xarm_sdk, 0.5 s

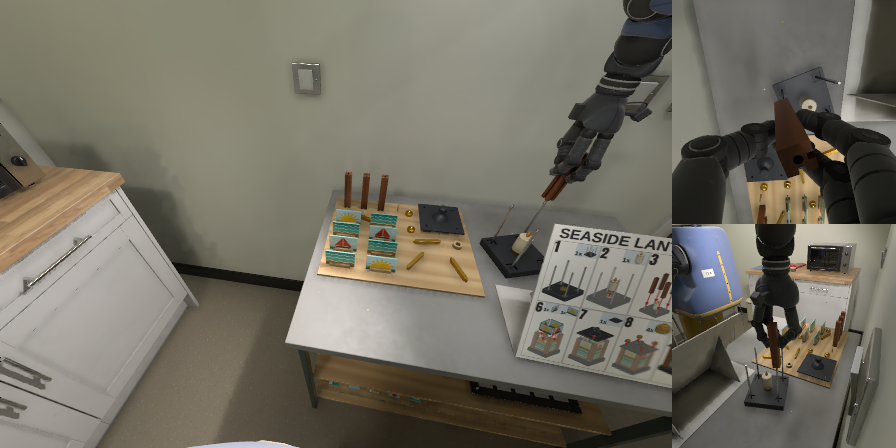R 852 -332 266, -2 0 -100, -100 -4 2, 1, tips 0 -14 175, 15 21 179, -15 -2 174. Base. Camera 136 21 610, 70 24 -68, 32 -95 -1
arm.set_servo_cartesian([852.3, -331.5, 266.3, 178.6, -0.2, -87.7])
arm.set_gripper_position(7)
arm.move_thumb(0.0, -14.2, 175.4)
arm.move_index(15.2, 20.7, 178.6)
arm.move_middle(-15.2, -1.7, 174.1)
base.move(0.0, 0.0, 0.0)

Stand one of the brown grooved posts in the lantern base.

arm.set_servo_cartesian([855.8, -330.7, 255.5, 175.8, -1.6, -86.6])
arm.set_gripper_position(0)
arm.move_thumb(0.0, 0.8, 169.4)
arm.move_index(15.2, -2.3, 169.6)
arm.move_middle(-15.2, -1.8, 174.3)
base.move(0.0, -0.1, 0.0)
